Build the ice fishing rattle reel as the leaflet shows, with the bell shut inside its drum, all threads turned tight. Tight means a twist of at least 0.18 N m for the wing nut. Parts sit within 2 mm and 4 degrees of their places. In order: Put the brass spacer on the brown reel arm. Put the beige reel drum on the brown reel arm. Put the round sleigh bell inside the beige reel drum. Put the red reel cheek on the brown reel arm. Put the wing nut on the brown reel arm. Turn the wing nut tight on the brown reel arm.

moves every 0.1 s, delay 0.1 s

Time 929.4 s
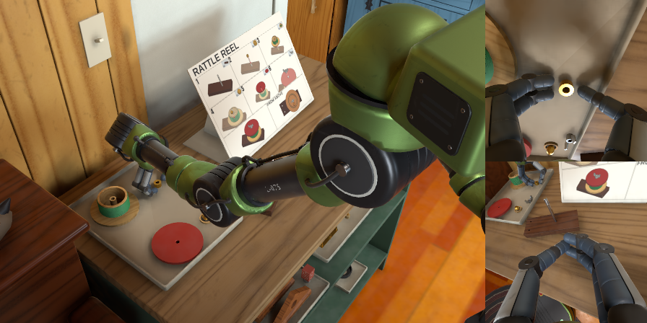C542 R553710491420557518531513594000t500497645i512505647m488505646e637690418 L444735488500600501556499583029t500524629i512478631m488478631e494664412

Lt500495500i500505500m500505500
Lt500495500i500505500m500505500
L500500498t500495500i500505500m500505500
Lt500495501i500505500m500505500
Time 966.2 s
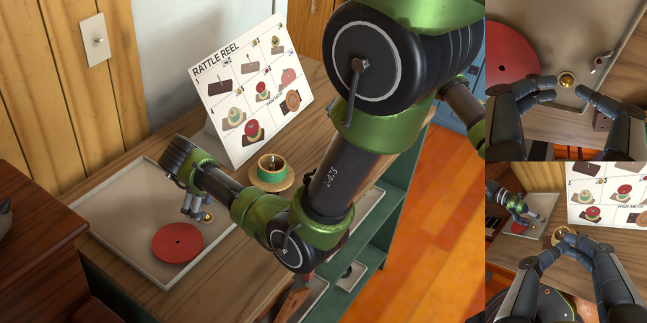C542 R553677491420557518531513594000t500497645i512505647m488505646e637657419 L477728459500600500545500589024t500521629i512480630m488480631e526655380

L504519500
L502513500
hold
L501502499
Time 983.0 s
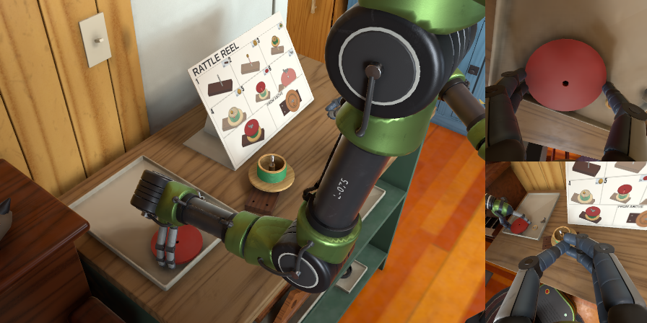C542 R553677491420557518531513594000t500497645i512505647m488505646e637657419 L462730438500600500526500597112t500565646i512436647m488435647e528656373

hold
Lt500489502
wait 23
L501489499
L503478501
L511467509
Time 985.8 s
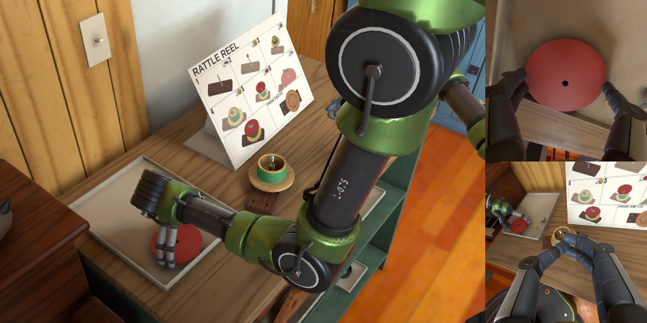C542 R553677491420557518531513594000t500497645i512505647m488505646e637657419 L463729438500600500526500597111t500564646i512436647m488435647e528656373

L522462519
L535465530
L545471539
L551477544
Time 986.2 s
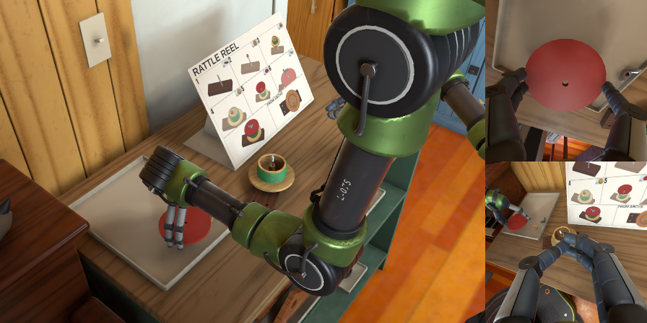C542 R553677491420557518531513594000t500497645i512505647m488505646e637657419 L469718444500600500526500597111t500564646i512436647m488435647e531657372

L553479547
L553478547
L553476547
L552472547
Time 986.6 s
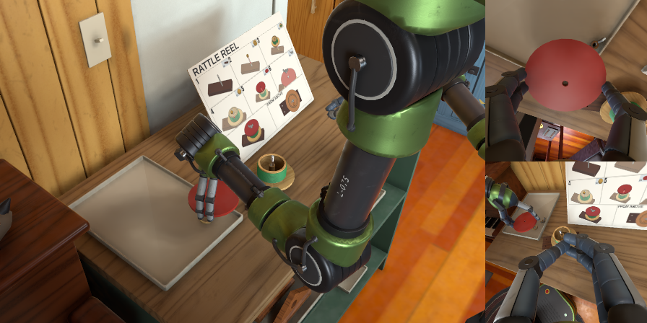C542 R553677491420557518531513594000t500497645i512505647m488505646e637657419 L488710461499600499526501597111t500564646i512436647m488435647e534657374

L551471546
L551474546
L552479547
L552488546
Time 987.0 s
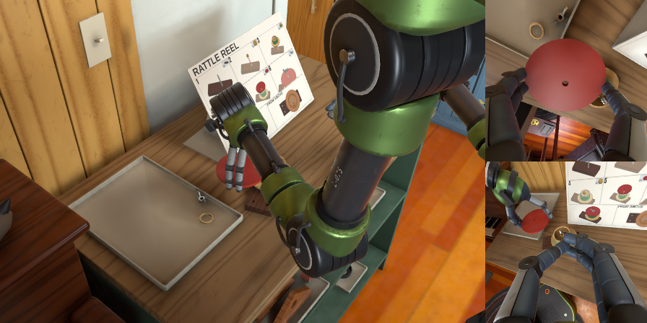C542 R553677491420557518531513594000t500497645i512505647m488505646e637657419 L504702476499600500526501597111t500564646i512436647m488435647e533656381

L550495544
L541504535
L530510525
L517510514
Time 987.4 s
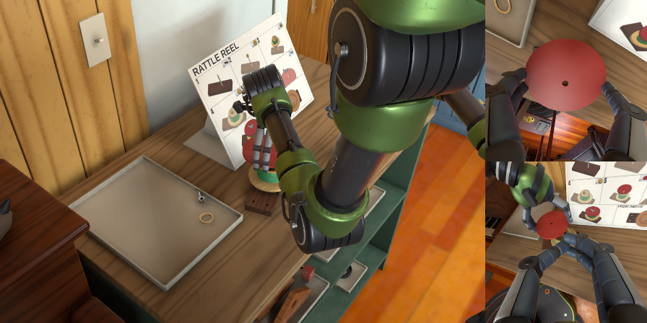C542 R553677491420557518531513594000t500497645i512505647m488505646e637657419 L516702488499600499526501597111t500564646i512436647m488435647e534655387

hold
hold
hold
hold
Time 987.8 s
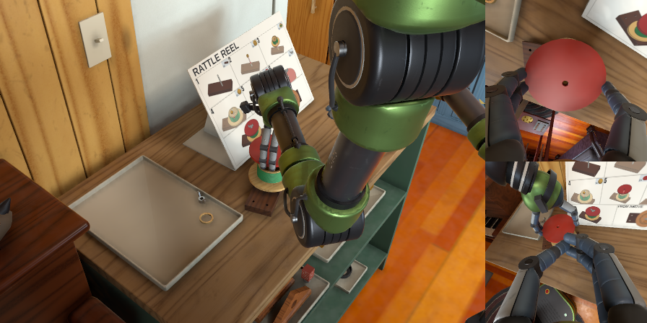C542 R553677491420557518531513594000t500497645i512505647m488505646e637657418 L519704491500600500526500597111t500564646i512436647m488435647e534654390

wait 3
L500499498
hold
Li500511502m500512502
hold
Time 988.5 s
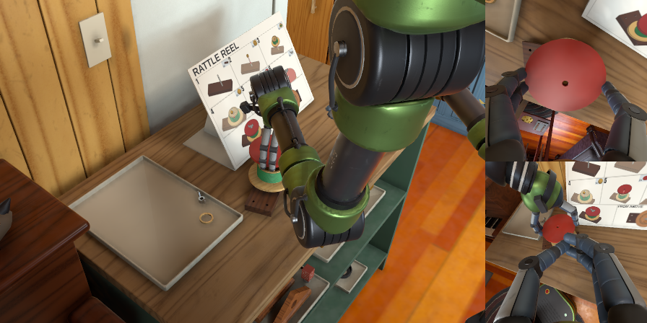C542 R553677491420557518531513594000t500497645i512505647m488505646e637657419 L519704491500600500526500597111t500564646i512436647m488435647e534654389

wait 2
L500505499
L500511499
L500515499
L501515499
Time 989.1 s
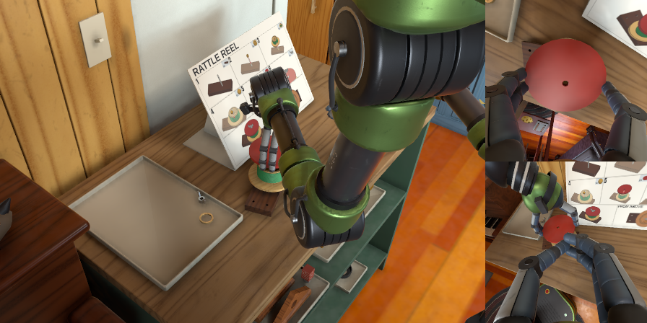C542 R553677491420557518531513594000t500497645i512505647m488505646e637657419 L519706491500600500526500597111t500564646i512436647m488436647e534654389

L501510499
hold
hold
L500500499
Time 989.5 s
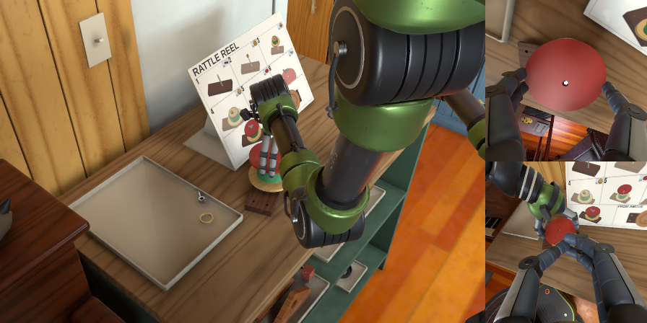C542 R553677491420557518531513594000t500497645i512505647m488505646e637657419 L519710491500600500526500597111t500564646i512436647m488436647e534654389

hold
hold
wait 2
L500504499
L500509499
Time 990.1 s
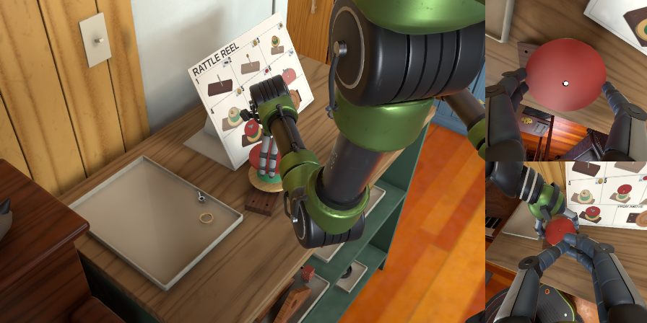C542 R553677491420557518531513594000t500497645i512505647m488505646e637657418 L519710491500600500526500597111t500564646i512436647m488436647e534654389

L500511499
L501510499
L501506499
hold
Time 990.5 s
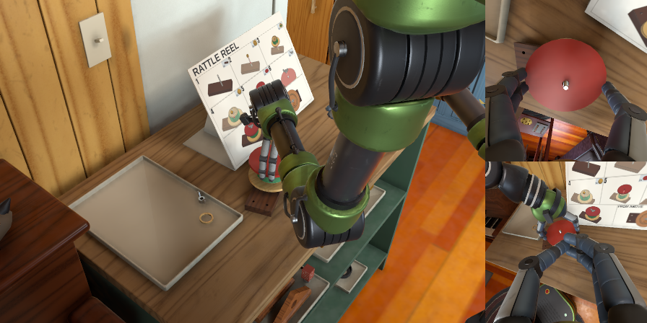C542 R553677491420557518531513594000t500497645i512505647m488505646e637657419 L519713491500600500526500597111t500564646i512436647m488436647e534654389

L500501499
hold
hold
hold
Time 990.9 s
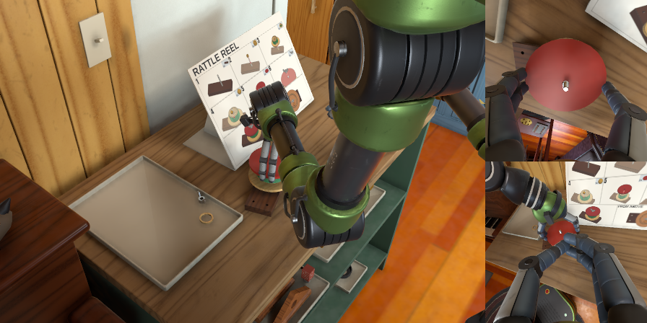C542 R553677491420557518531513594000t500497645i512505647m488505646e637657418 L519714491500600500526500597111t500565646i512436647m488436647e534654389

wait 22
Lt500494501i500507501m500507501
Lt500499500i500501500m500501500
L500498499t500501500i500499500m500499500
L500496499t500502500i500497500m500497500
L500488499t500503500i500496500m500496500
L500482499t500506500i500494500m500494500
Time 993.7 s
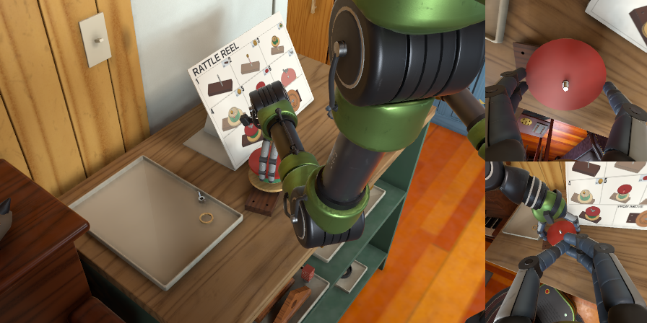C542 R553677491420557518531513594000t500497645i512505647m488505646e637657419 L519713491500600500526500597117t500567645i512433647m488433646e534654389

L501483499
L501489499
hold
hold
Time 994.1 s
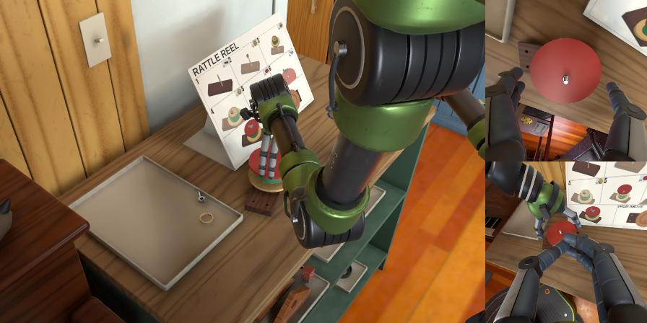C542 R553677491420557518531513594000t500497645i512505647m488505646e637657419 L519709491500600500526500597126t500573645i512428646m488428646e534654389

hold
L500499499
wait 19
R495507493501501501500 L499486498t500495500i500505500m500505500
R489516487503501502500 L495476497501502499500t500487500i500513500m500512500
R481529478504502503500 L477477492502508498500t500487500i500512500m500512500
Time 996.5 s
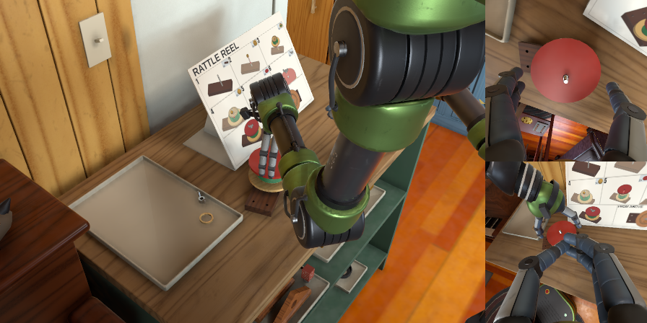C542 R553678491419556519531513594000t500497645i512505647m488505646e637657417 L519707491500600500526500596121t500570645i512431647m488431647e534654389

R475539471506503504500 L458488485503515497500t500488500i500511500m500512500
R469546466507503505500 L442503480505520497500t500488500i500512500m500512500
R467550462507504506500 L435513478506523496500t500488500i500512500m500512500
R466552461507504506500 L434518477506524498500t500488497i500512499m500512499
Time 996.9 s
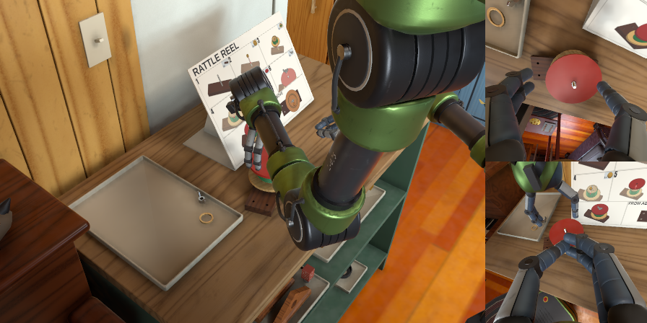C542 R546688484418552523533509594000t500497645i512505647m488505646e640657412 L509703487502600502538497592093t500555645i512445647m488445647e531654389

R466552461507504506500 L436520477505524499500t500488492i500512493m500512494
R467553462508504506500 L442522476502525502500t500487486i500512488m500512489
R468551463508503506500 L448524477499525504500t500487487i500512486m500513486
R472545468507503505500 L454529477496524505500t500488491i500511490m500511489
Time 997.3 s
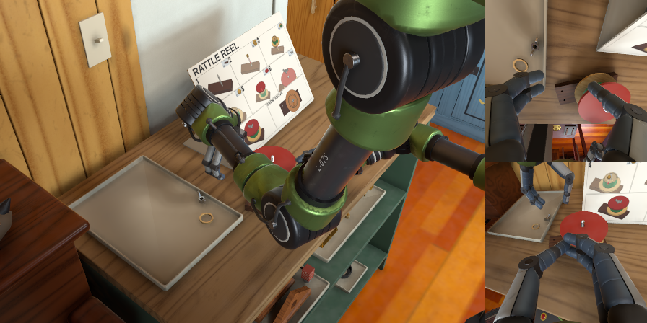C542 R535705472416545531536505593000t500497645i512505647m488505646e643657409 L488710480506600507561491579060t500539638i512462640m488461641e523652390

R477536474505502504500 L459533478495523505500t500490496i500510495m500510494
R486524483503502503500 L469535483495518504500t500498498i500501498m500500498
R493512490 L479533488496513503500t500495499i500504499m500503499
L490522493t500499500i500501500m500501500
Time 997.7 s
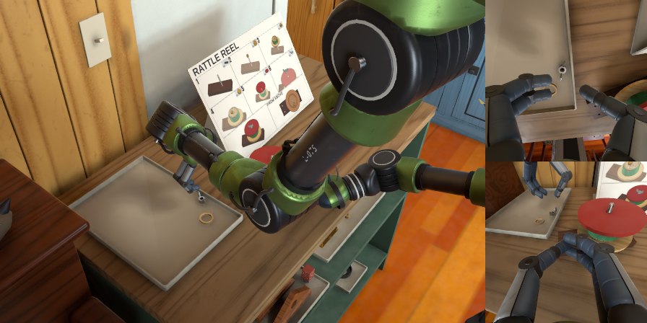C542 R526717463415538536539500592000t500497645i512505647m488505646e642657412 L474720473502600502579497561037t500527629i512473631m488473631e514648396

R500500498 L496511496t500496499i500503499m500504499
Lt500500501i500502500m500503500
Lt500499500m500501500
Lt500496499i500503500m500503500
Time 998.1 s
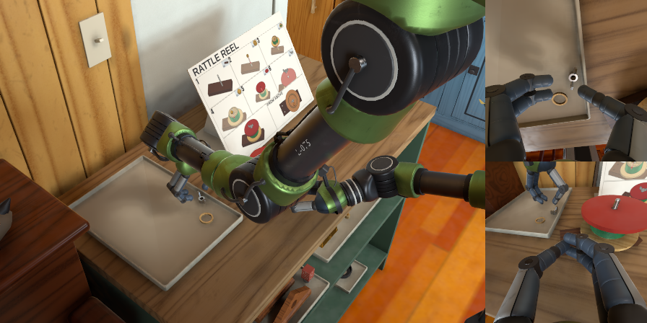C542 R526719462415537536539500592000t500497645i512505647m488505646e642657412 L472726471501600500583500556032t500524629i512475630m488475630e511646398

Lt500500501i500501500m500501500
Lt500501501
hold
R500499500 L501499500
Lt500501500
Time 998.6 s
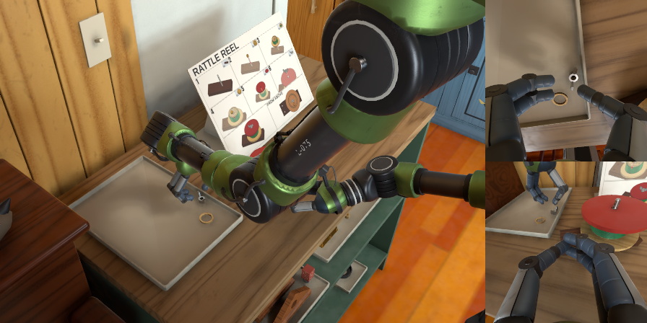C542 R526718462415537536539500592000t500497645i512505647m488505646e642657412 L472726472500600500582500557031t500525630i512477630m488477630e511646398

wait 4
L501504500501501500500
L501509501501503500500
L501513501
L501513500
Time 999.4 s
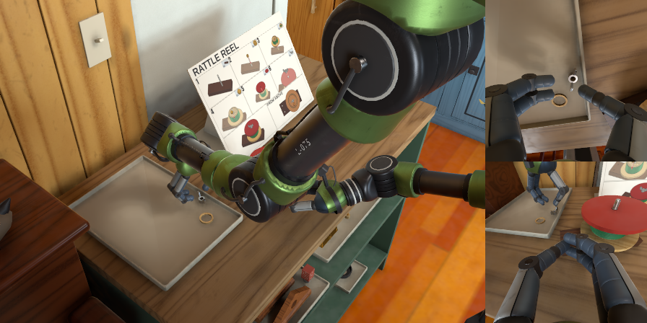C542 R525718462415537536539500592000t500497645i512505647m488505646e641657412 L472727472500600500583500556031t500525630i512477630m488477630e511646399

L501512499
L500510499
L499507499
L499504498
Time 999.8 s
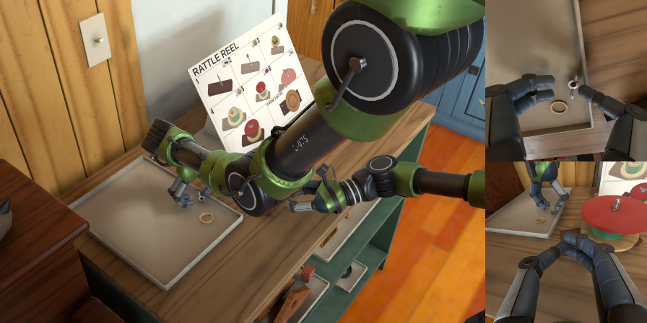C542 R525718462415537536539500592000t500497645i512505647m488505646e641657412 L472732472501600500584499554031t500525630i512477630m488477630e509644401

L498501497
L497500496
L494499495
L492499494
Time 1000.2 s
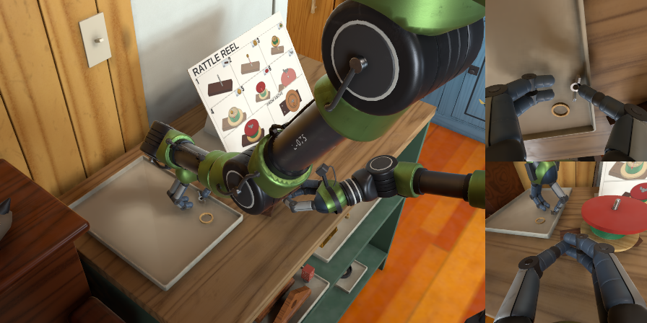C542 R525718462415537536539500592000t500497645i512505647m488505646e641657412 L471732471500600500584499554032t500525630i512477630m488477630e508644401

L490499492
L488500491
L487500490
L488499491
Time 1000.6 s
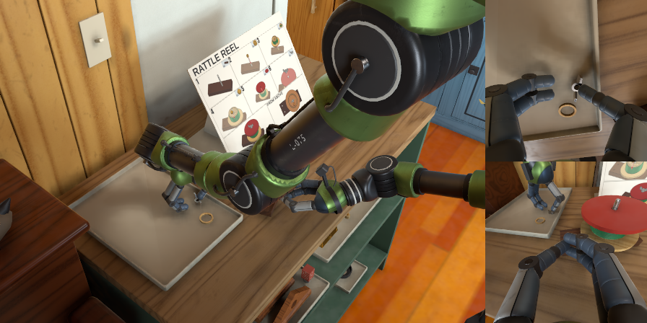C542 R525718462415537536539500592000t500497645i512505647m488505646e641657412 L467732469500600500584499554032t500525630i512477630m488477630e506643401

L492499493
hold
hold
hold
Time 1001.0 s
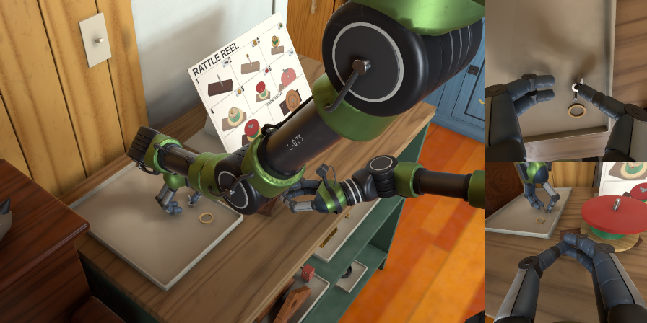C542 R525718462415537536539500592000t500497645i512505647m488505646e641657412 L464732467501600500584499554032t500525630i512477630m488477630e505643400

hold
Lt500499500
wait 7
Lt500501500
hold
hold
hold
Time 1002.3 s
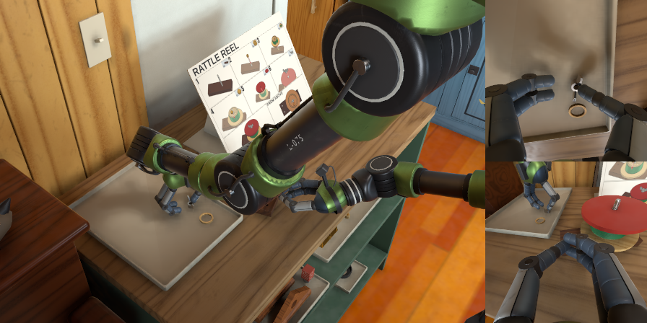C542 R525718462415537536539500592000t500497645i512505647m488505646e641657412 L464732467500600500584499554032t500525629i512477630m488477630e505643400

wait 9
L503499501
L505499502500501500500
L508500504500502501500
L511502505500503501500
L510504505500503501500
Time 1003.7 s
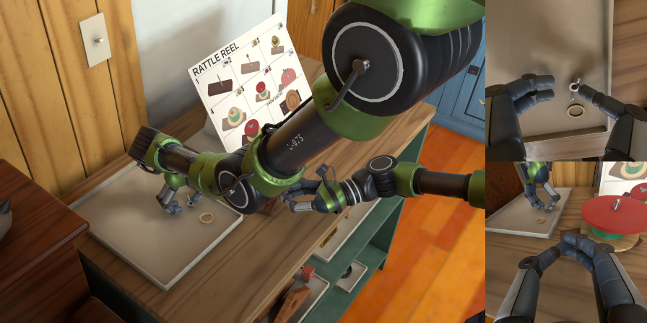C542 R525718462415537536539500592000t500497645i512505647m488505646e641657412 L465733468500600500585500553032t500525629i512477630m488477630e506643401

L508506503
hold
hold
hold
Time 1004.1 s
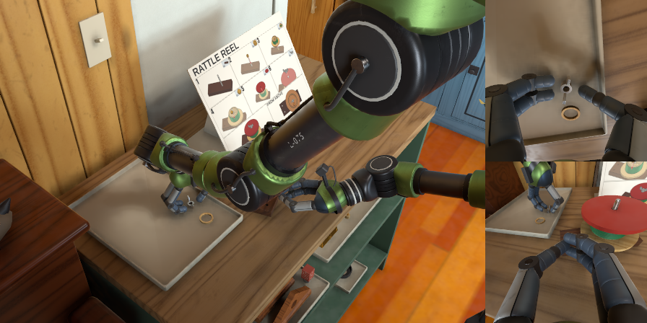C542 R525718462415537536539500592000t500497645i512505647m488505646e641657412 L468734469500600500586500551032t500525629i512477630m488477630e506643402

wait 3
Lt500498500i500501500m500501500
Lt500495500i500504500m500504500
hold
Lt500495500i500504500m500504500
